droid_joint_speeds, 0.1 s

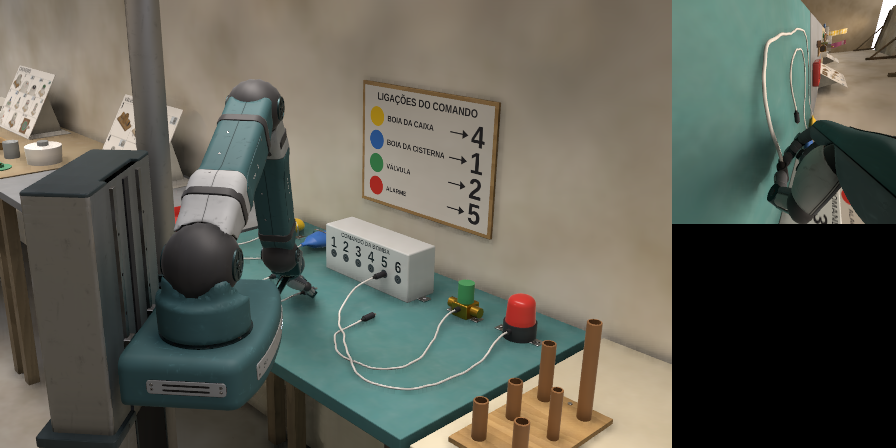R joints -85 54 109 -37 -59, 131 610 22, 55 43 -71, -62 79 0, 3, tips 18 34 106, 20 58 108, 7 44 63. Torso joints 653. Base. Camera 362 -1034 757, -10 94 -32, 99 10 0

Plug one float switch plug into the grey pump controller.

[0.13, -0.14, -0.30, 0.86, -0.53, 1.00, 0.000, 0.000, 0.000, 0.000, 0.000, 0.000, 0.000, 0.000, 0.000, 0.000, 0.000, 0.000, 0.00]
